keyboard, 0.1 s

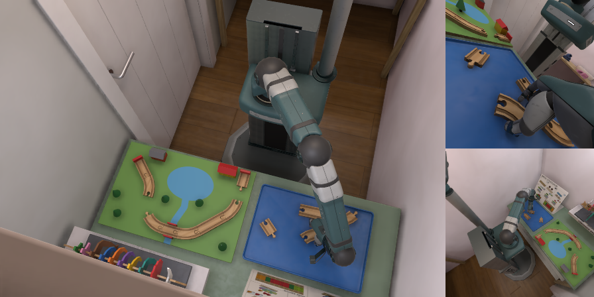R 205 1506 272, -10 99 -3, -20 1 98, 33, tips 15 14 124, 15 80 125, 6 43 74. Base. Camera 2308, -9 92 39, 100 9 0

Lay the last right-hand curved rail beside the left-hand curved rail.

-
